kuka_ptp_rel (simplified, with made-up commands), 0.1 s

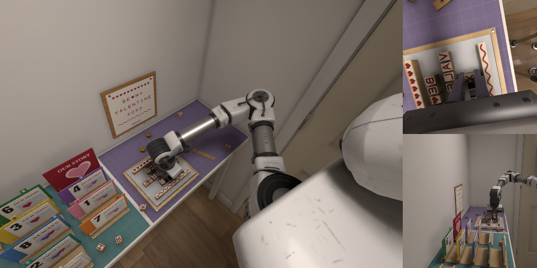R joints 41 100 -103 131 -95 91 -15, 586 76 32, 7 -29 -95, -97 -26 1, 19. Torso joints 612. Base. Camera 218 287 780, 50 -43 -75, -52 -85 14

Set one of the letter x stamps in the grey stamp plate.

GRIP(29.1)
